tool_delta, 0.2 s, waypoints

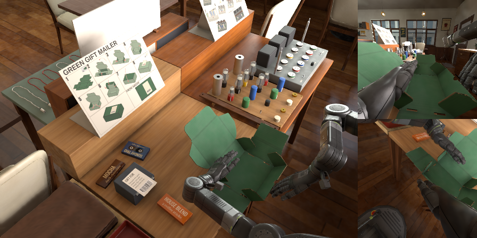R 459 1010 588, 26 93 -27, -89 34 32, 29, tips 56 104 74, 27 143 97, 4 153 102, -17 145 97, -40 123 86. L 227 1026 700, 74 67 10, -20 35 -91, 29, tips 55 -104 74, 27 -143 97, 4 -153 102, -17 -142 101, -39 -123 85. Base. Camera 1858, 0 70 71, 100 0 0

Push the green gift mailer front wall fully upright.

R498510491500500500500i501500500r499500500l501499500 L501510512500491505499t500500500i500499499r499497496 B500500500
